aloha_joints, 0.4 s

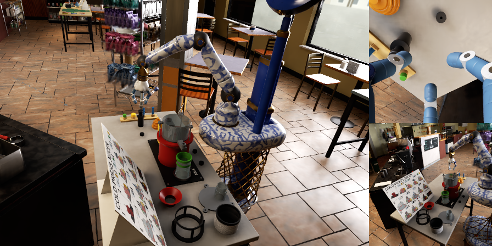R joints 31 31 8 91 -6 54 -43, 524 -223 210, 6 -4 -100, 93 38 4, 49, tips 0 -35 147, 27 16 147, -27 16 147. Torso joints 491. Base. Camera 803 1135 878, -34 -80 -50, -94 34 9
[0.549, 0.543, 0.148, 1.591, -0.108, 0.946, -0.749, 0.34, 0.000, -0.035, 0.147, 0.027, 0.016, 0.147, -0.027, 0.016, 0.147, 0.491, 0.000, 0.000, 0.000]

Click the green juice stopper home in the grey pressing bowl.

[0.635, 0.777, 0.149, 1.347, -0.143, 0.924, -0.946, 0.31, 0.000, -0.030, 0.146, 0.026, 0.015, 0.147, -0.026, 0.015, 0.147, 0.491, 0.000, 0.000, 0.000]
